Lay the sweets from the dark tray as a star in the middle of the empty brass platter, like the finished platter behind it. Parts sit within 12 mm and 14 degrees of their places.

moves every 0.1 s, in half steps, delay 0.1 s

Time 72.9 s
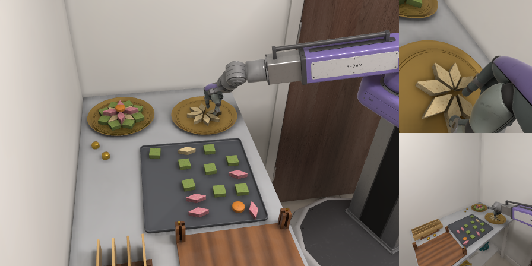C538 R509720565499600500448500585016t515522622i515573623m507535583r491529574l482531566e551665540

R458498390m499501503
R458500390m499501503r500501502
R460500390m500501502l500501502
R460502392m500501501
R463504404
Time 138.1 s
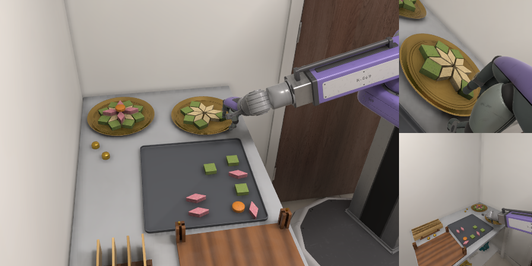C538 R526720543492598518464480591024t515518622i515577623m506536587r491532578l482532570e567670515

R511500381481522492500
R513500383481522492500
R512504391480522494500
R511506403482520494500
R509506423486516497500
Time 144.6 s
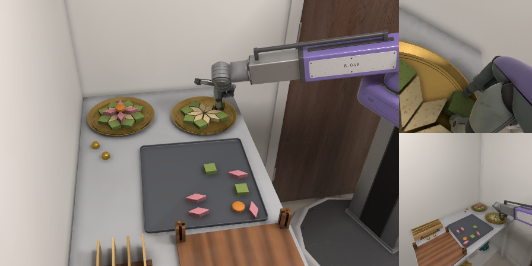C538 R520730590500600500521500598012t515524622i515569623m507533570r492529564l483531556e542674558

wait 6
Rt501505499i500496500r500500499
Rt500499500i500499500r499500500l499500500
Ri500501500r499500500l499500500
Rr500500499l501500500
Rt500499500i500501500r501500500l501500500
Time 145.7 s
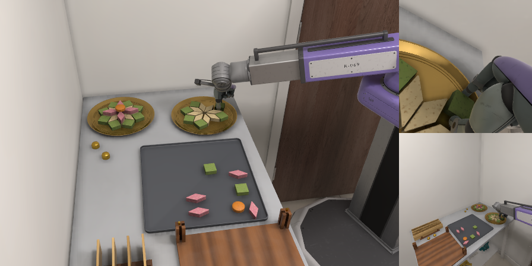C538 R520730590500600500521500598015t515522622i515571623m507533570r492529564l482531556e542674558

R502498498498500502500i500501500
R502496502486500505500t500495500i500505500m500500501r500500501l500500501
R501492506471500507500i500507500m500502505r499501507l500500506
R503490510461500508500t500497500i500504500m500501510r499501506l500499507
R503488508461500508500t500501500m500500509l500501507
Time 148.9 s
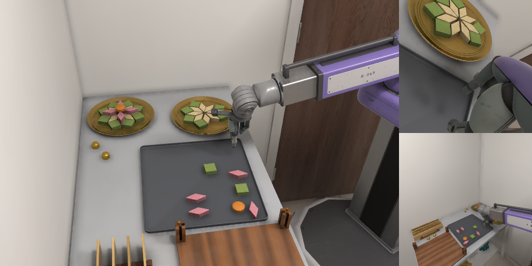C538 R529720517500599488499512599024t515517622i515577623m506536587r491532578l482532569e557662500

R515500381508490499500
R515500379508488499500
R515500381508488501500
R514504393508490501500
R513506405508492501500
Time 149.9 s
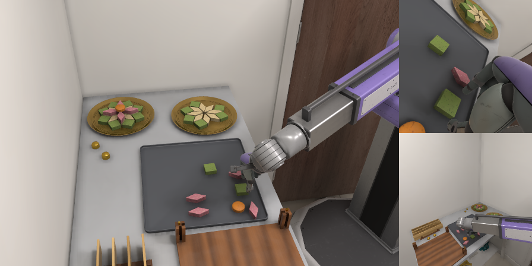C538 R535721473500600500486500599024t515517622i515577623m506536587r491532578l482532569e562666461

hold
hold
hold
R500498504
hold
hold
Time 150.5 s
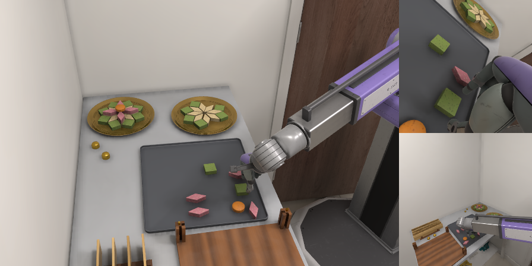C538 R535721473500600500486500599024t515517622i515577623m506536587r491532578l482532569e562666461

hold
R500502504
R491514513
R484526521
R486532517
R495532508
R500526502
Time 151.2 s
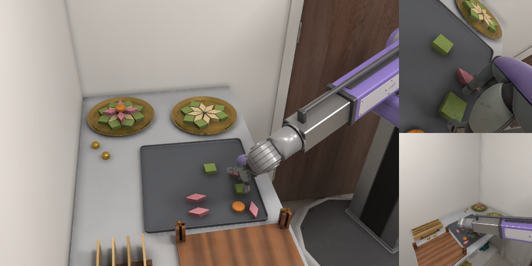C538 R532727476500600500486500599024t515517622i515577623m506536587r491532578l482532569e560672463

R502518502
R500508502
hold
hold
hold
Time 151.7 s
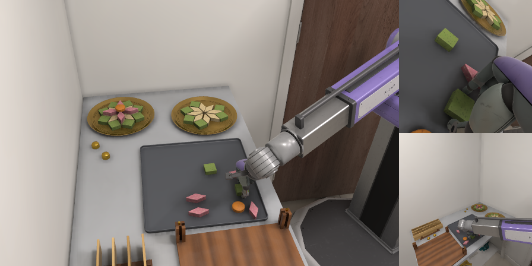C538 R532730476500600500486500599024t515517622i515577623m506536587r491532578l482532569e560674463

Rt500502500i499507500
Rt500505500i499503500
Rt500509500i500499500
Rt500507500i500492500
hold
Rt500504500i500495500
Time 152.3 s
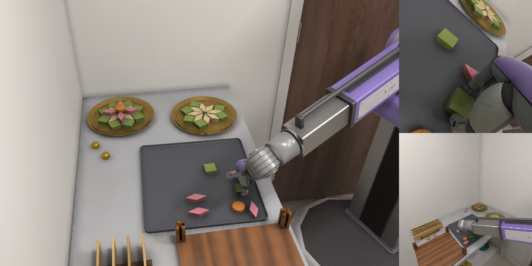C538 R532730476500600500486500599016t515525622i515575623m506536587r491532578l482532569e560674463

R502492502t500501499i500493499
R500482502t501506498i501489499m500499497r500499497l500500499
R499466510t501509497i501487498m500498496r500499496l501499496
R496454522500502500500t501511497i501490499m500498496
R489454551500506500500m500498496r500499496l502499496
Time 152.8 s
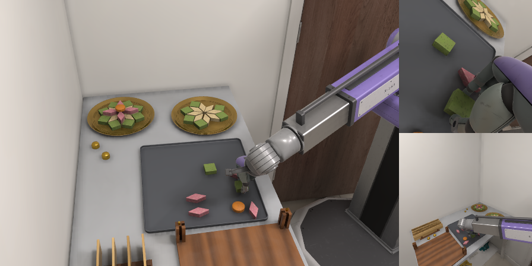C538 R532724477500600500486500599013t515525622i515571623m506535584r491531576l483531566e560669465

R483466579502510500500t500509498m500498496r500499496l501500496
R476480602500514500500m500498496r500499496l501500496
R475490612500516500500m501499496r500499496l501499496
R475494618500516500500t501510498m501499496r500499496l501500496
R475496620502516500500m500499496r500499496l500500497
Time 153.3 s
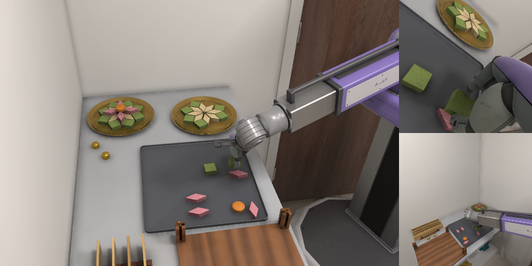C538 R526720501500600499497501600012t515525622i515571623m507533578r491529570l484530560e553665485

R475498616502514500500m500499496r500499496
R473500616502514500500t501509498m500499496r500500496l500500498
R473500616502516500500m500500496r500500496
R473500618502516500500
R475500618502516500500m500500497r500500496
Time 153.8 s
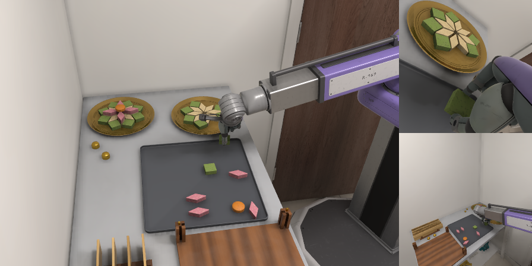C538 R520720527501600500509500600011t515525622i515571623m507532573r492529566l484531556e546665503

R475504614500514502500
R476510604500514502500
R480514590502512500500
R486514569502510500500
R489512549502506500500
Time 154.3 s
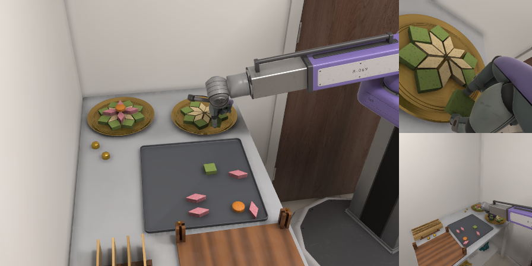C538 R514722555501600499522500598011t515525622i515571623m507532570r492529565l484531556e536667529

R496506526
hold
hold
hold
R500498500
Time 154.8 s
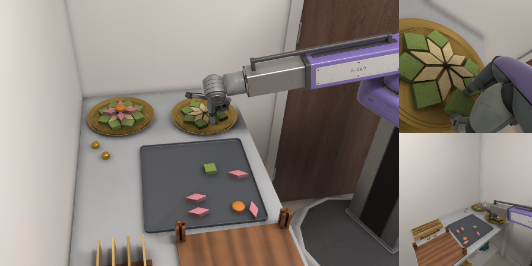C538 R513723558500600500523500597011t515525622i515571623m507532570r492529565l484531556e535668531

hold
R500498498
hold
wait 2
R502504502
R502512502500498500500
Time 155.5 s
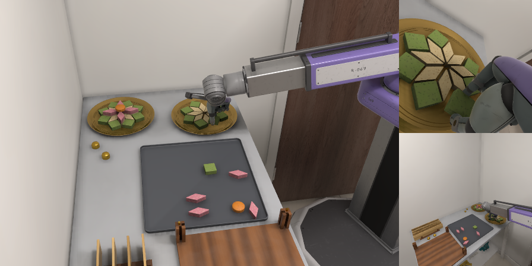C538 R513724558500600500523500597011t515525622i515571623m507532570r492529565l484531556e535669531

R500520500
R500526500500498500500
R502524500
R502518500
R502508500
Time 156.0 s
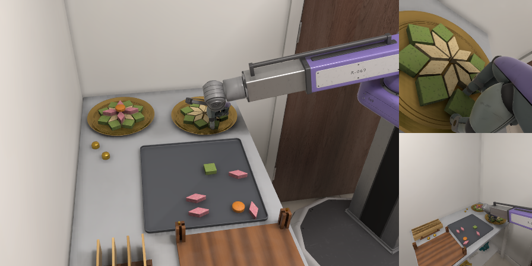C538 R513729558500600500521500598011t515525622i515571623m507532570r492529565l484531556e535673531

hold
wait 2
R500500500500500502500t500505499i500495500r500500499
Rt499500500i500501500r500500501l499500500
Rt500499500r500500499l500500499
Rt500499500r500500499l501500500
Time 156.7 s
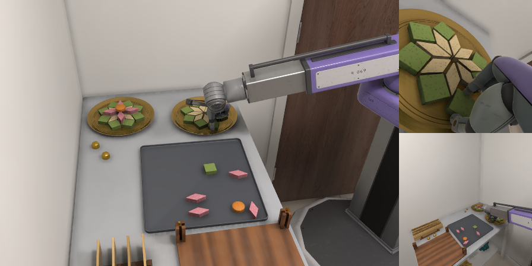C538 R513730558500600500521500598012t515525622i515573623m507532570r492529565l483531556e535674531

Rt500499500i500501500r500500499l501500500
R502498500502500500500t500499500
R500494498514500495500t500495500i500505500m500500501r500500501l500500501
R501492494529500493500i500503500m500501507r500501505l499500508
R499490492539500492500t500497500r500501506l499500507
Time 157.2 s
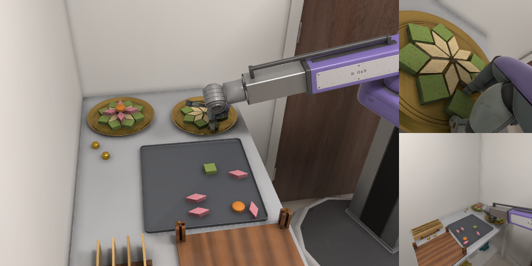C538 R513729557502600509521490597019t515520622i515577623m507532572r492529566l483531557e534676527

R499492492539500492500i500499500m499503511l499501511
R500492500533500493500r500501503l500501506
R501494510525500494500m500501505r500501503
R504496518m500501503r499501503l500501502
R506498521m500501503r499501503l500501502
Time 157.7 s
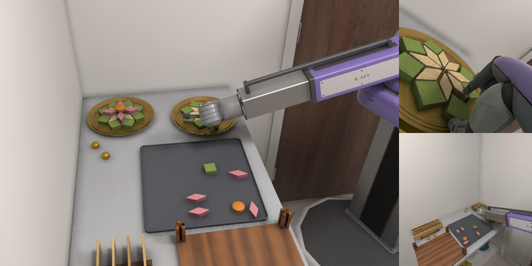C538 R513727559507594533520466592021t514519622i515576623m507534583r492530574l482531566e532683519

R506498517m500501503r499501503l500501502
R503500510m500501503r500501503l500501502
R501500506m500501502r500500502l500501502
hold
Rl500500502
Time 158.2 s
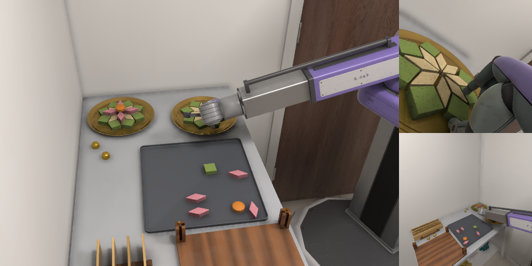C538 R514727562507594533520466592022t514519622i515576623m507536587r491531578l481532570e532683521

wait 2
R500486498t500503500i500498500
R499474492t500499500i500501500
R500464474498496500500i500502500
R500466456494492501500
R499472428490486503500
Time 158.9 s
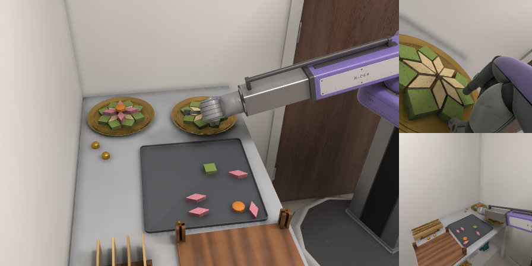C538 R514722557506595532518468593023t514518622i515577623m507536587r491531578l481532570e533677518

R496484409486482503500t501499500
R496492391482480502500
R496496387480480502500
R497496385480478500500
R497498385480478500500
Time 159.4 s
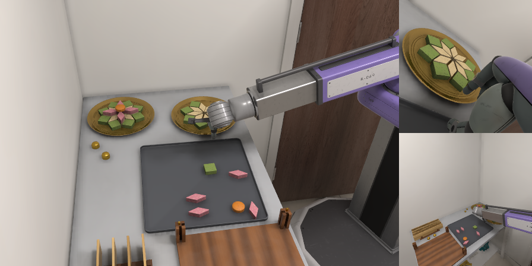C538 R512720531500598519502481598024t515518622i515577623m507536587r491531578l481532570e539670501

R495500385480478500500
R494502387480478498500
R496504395482480498500
R496504409484484499500
R497506429488486499500
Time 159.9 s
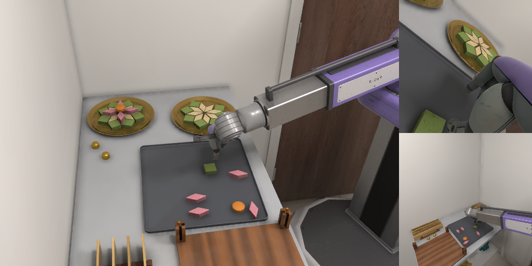C538 R511720505499600506487494599024t515518622i515577623m507536587r491531578l481532570e542667487

R497504449490490499500
R498502474
R501500492496498500500
hold
hold
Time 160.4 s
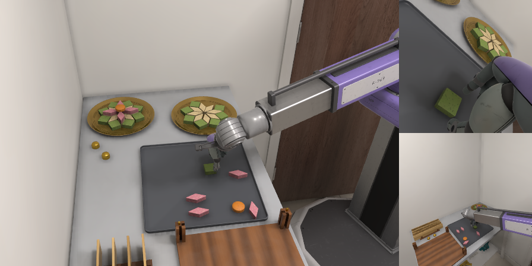C538 R511721496500600500481500598024t515518622i515577623m507536587r491531578l481532570e542667480

hold
hold
hold
R502498504
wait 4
R491512511
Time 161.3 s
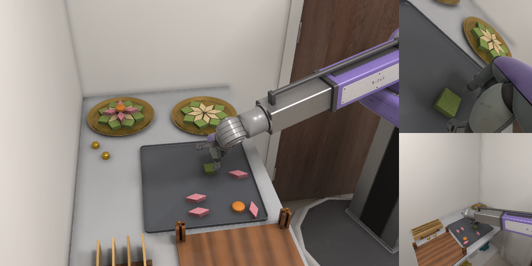C538 R511721496500600500481500598024t515518622i515577623m507536587r491531578l481532570e542667480

R482528518
R484536519
R495532508
R502524502
R502518500
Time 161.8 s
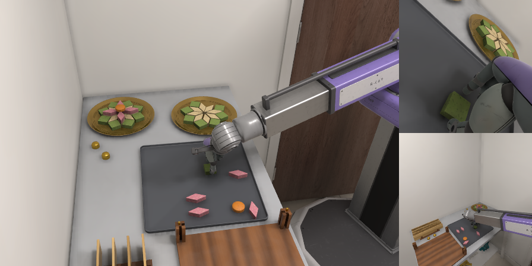C538 R508729499500600500481500598024t515518622i515577623m507536587r491531578l481532570e540673482

hold
hold
hold
hold
R500500502t500503500i500489500
Rt500507500
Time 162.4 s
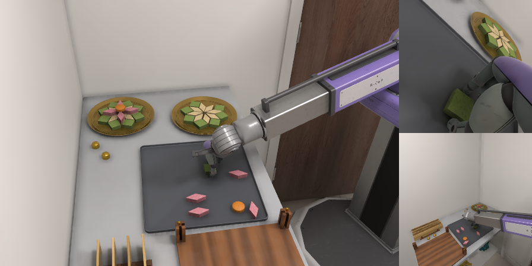C538 R508730499500600500481500598022t515518622i515575623m507536587r491531578l481532570e540674482

Rt500510500
Rt500502499i501495499
R502498500t500506498i501490499m500499497r500499497l501499498
R502496500t501508497i502488498m500498496r500499496l502499496
R502490502t501510498m500498496r500499496
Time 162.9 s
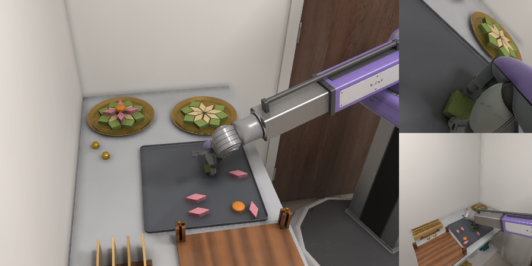C538 R508730499500600500481500598016t515520622i515567623m507536586r491531577l482532569e540674482

R502482504t501511498m500498496r500499496l502500496
R501466510t501510498m500498496r500499496l502500496
R500454522500498500500m500498496r500499496
R499456552500494500500m500499496r500499496l501499496
R500466584500492500500m500499496r500499496l500499496
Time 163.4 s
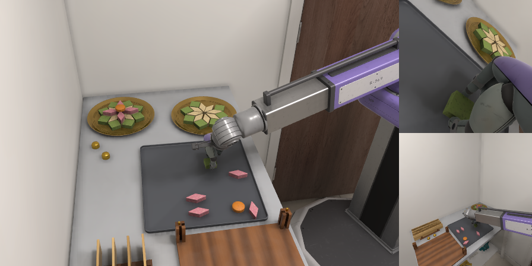C538 R508722503500600500479500598014t515521622i516566623m507532579r492529572l484531562e540667487

R500480608500488500500m500499496r500499496
R499488618500488500500m500499496r500499496l500500498
R499494622502488500500m500499496r500500496l500501498
R499496622502488500500
R501498623500486502500m500500497r500500497
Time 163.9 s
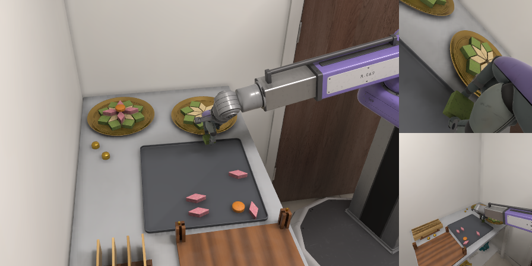C538 R507720532501600500469500595013t515521622i516566623m507531573r492528566l483531557e544665512

R500500625500486502500
R501500623502486500500m500501498r500500497
R499498622502488500500
R499498622502488500500
R499500622500488502500
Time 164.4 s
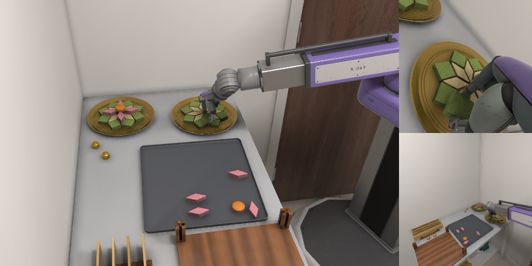C538 R507719562501600500458501591013t515521622i516566623m507532571r492528565l483531556e547665538

R499502622500486502500
R499504618502488500500
R500510610502488500500
R499514596502490500500
R499516572502492502500
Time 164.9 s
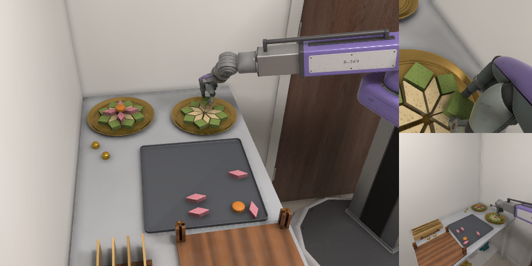C538 R507721591501600500449501586013t515521622i516566623m507532571r492528565l483531556e548666563

R499512550
R502506526500498500500
R501500510t502510498i500491499m500500499r500501498
hold
hold
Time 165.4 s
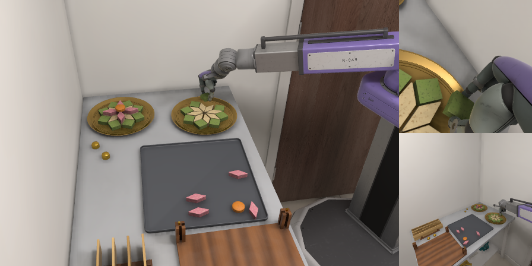C538 R506723597500600500447501585013t516521622i515567623m507532570r492529564l483531556e548668570

hold
hold
R500500498
R500500496
hold
hold
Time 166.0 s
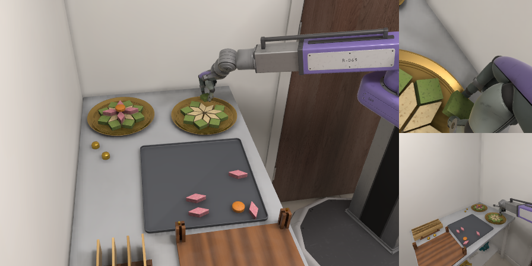C538 R506723597500600500447500585013t517521622i515566623m507532570r492529564l483531556e548668569

hold
R500504500500498500500
R500510500500494500500
R500520500t500509498
R502526500
R502526500
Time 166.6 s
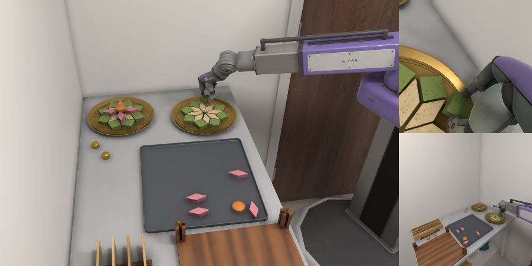C538 R506727597500600500445500583013t516520622i515566623m507532570r492529564l483531556e548671570

R500518500
R500508500
hold
R502500500
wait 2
R500498500500500502500t500505499i501496499r500500499
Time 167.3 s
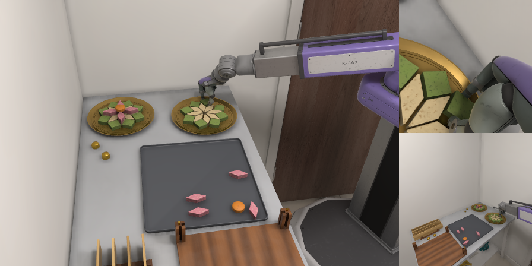C538 R506730597500600500445500583013t516520622i515566623m507532570r492529564l483531556e548673570

Rt500499500i500499500r500500499l500500499
Ri500501500r499500500l499500500
Rt500499500r499500500l500500501
Rr500500501l500500501
R502498500498500498500t500499500i500501500r501500500l501500500
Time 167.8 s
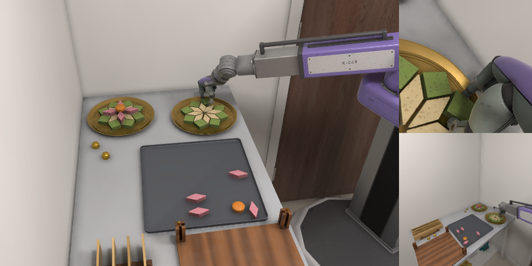C538 R506730597500600500445500583017t516518622i515568623m507532570r492529565l482531556e548674570

R500494502487500491500t500495500i500505500m500500501l501500501
R498492504475500484500i500509500m500500503r500500504l500500505
R495490508468500479500t499498500i500507500m500502511r499499506l500500509
R495490508468500479500t499501500i500503500m500501508r499502509l500501510
R500490500474500481500t499503500m500501508l500500505
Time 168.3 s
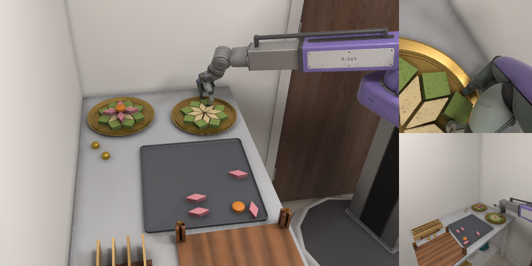C538 R506728598512597481446523581024t516515622i515576623m507533578r492529572l483531564e541668579

R507492491479500486500t500503500m499501506r500502505
R511496485t500504500r500501503l500501502
R512498483494500497500r500501503l500501505
R509498485m500501503
R507498489m500501502
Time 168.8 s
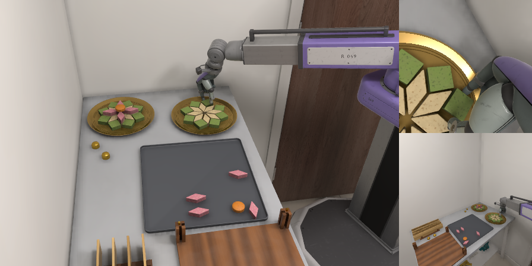C538 R508728595519594471448534578021t516519622i515576623m506534584r492531578l482532569e539666581

R505498494m500501502
Rm500502501
Rm500502501
Rm500501501
hold
R500492502
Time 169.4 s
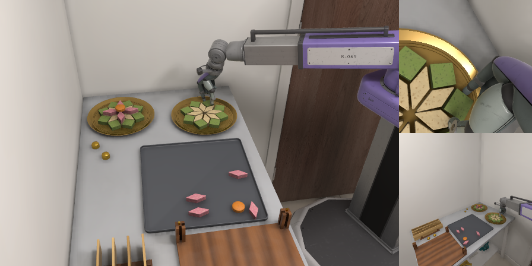C538 R508727594519594471448534578021t516520622i515576623m506536587r492532578l482532570e540666580

R500482504
R499472494502500500500
R496464476
R495468447504500502500
R495476419506500503500
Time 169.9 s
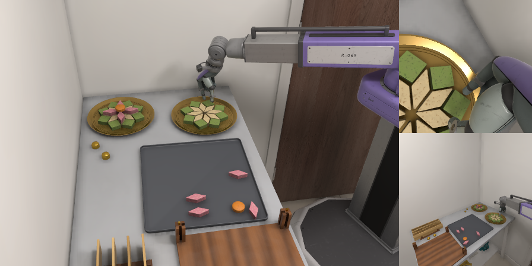C538 R508722591518594472448533579021t516520622i515576623m506536587r492532578l482532570e540661576

R495488399506502505500
R494494389506502505500
R495498385508500505500
R494498387508500505500
R495498385508502505500
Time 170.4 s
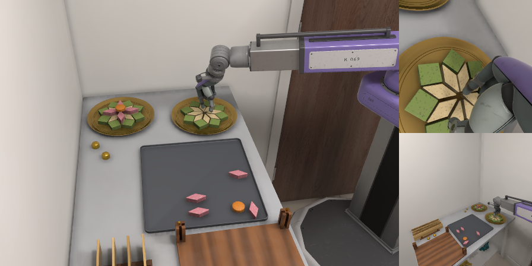C538 R506720569515596477448527581021t516520622i515576623m506536587r492532579l482532570e541660556

R495498385506502505500
R495498383506500505500
R495498385506500505500
R495498385506502505500
R495500385506502505500
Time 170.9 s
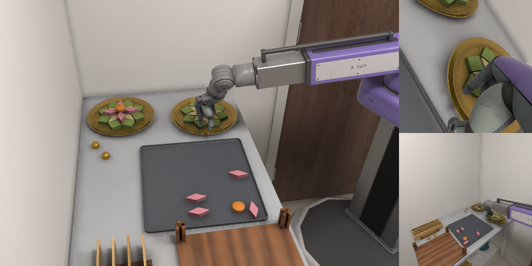C538 R505720537511598484448519583021t516520622i515576623m506536587r492532579l482532570e542661524

R495500385508500505500
R495500385508500505500
R495498385506502505500
R494498387506502505500
R492498387506500505500
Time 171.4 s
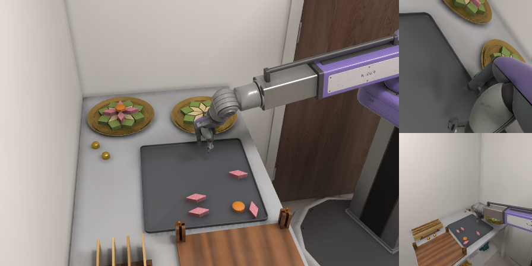C538 R503720509506599490448512585021t516520622i515576623m506536587r492532579l482532570e541663496

R494498387506500505500
R494500387506500505500
R494500387508502505500
R494502393508502505500
R495504403506500505500
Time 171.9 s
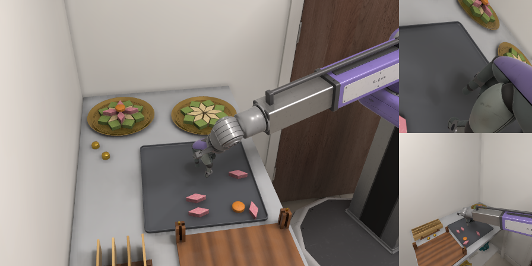C538 R501720480502600497449504586021t516520622i515576623m506536587r492532579l482532570e539665469

R497506421504500502500
R497504442502500502500
R499502464
R499500486
hold
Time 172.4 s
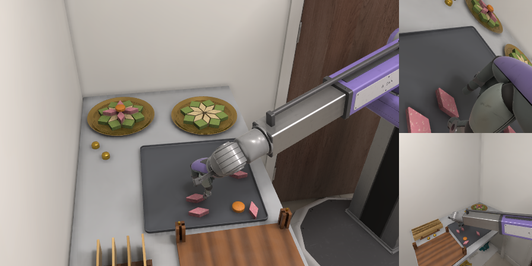C538 R500722464500600500449500586021t516520622i515576623m506536587r492532578l482532570e538667456

R500498502500500500500
hold
R500500504t500501500i500497500
R489512509t500503500
R479524514i500497500
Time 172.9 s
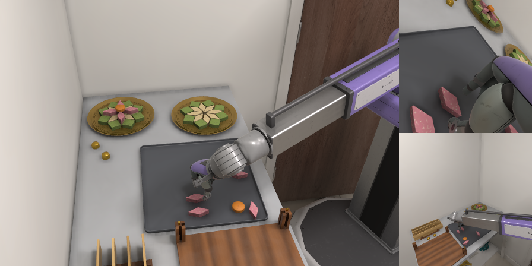C538 R500722464500600500449500586020t516520622i515574623m506536587r492532579l482532570e538668456

R481532512
R491532507i499500500
R502526502
R502518502i500501500
Ri500501500
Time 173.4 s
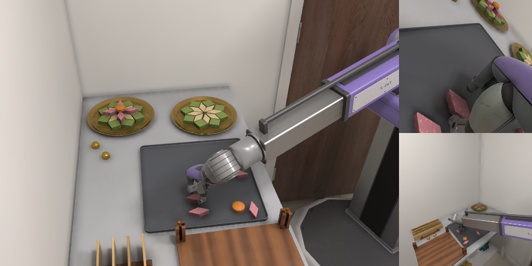C538 R497729466500600500449500586017t516522622i515573623m506536587r492532579l482532570e535674457

Ri500501500
hold
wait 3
R502498504
hold
hold
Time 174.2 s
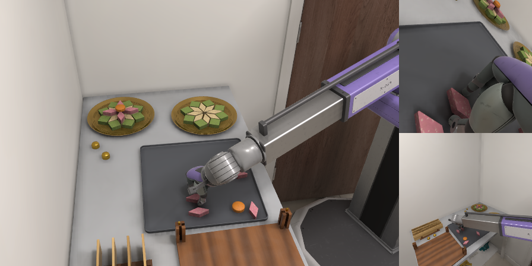C538 R497730466500600500449500586017t516522622i515573623m506536587r492532579l482532570e535675457

hold
Rt499502500i500493500
Rt499505500i501490499
Rt500508500i501491499
Rt500510500i501495499
Rt500500499i500503501
